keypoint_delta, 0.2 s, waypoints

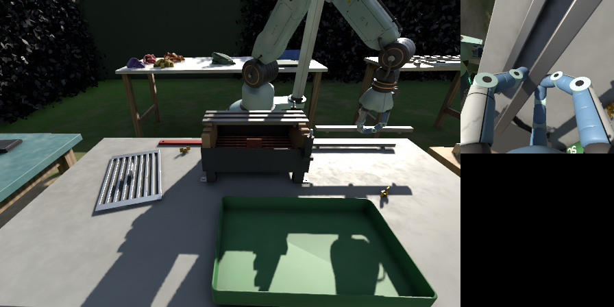R 458 345 749, -1 98 18, -4 18 -98, 12, tips 0 -21 146, 6 9 141, -5 9 141. Base. Camera 451, -1 50 87, 100 2 0

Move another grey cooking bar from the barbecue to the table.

R497568503505503481506498504t500525486i484485485m516484485 B500500500
